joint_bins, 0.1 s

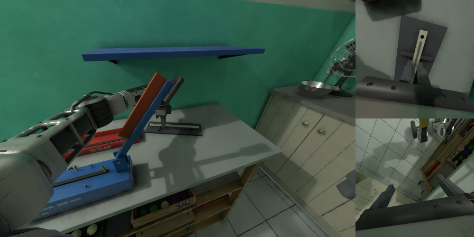R joints 129 66 -102 125 -64 100 -120, 319 -251 221, 0 0 -100, 0 100 0, 110. L joints 81 34 -81 51 81 -88 -56, 586 308 29, 0 0 -100, 95 30 0, 15. Torso joints 385. Base. Camera 122 34 427, 77 32 -56, 38 -93 0

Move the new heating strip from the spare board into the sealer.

128 128 128 128 128 128 128 255 132 129 129 130 128 123 129 0 128 128 128 128
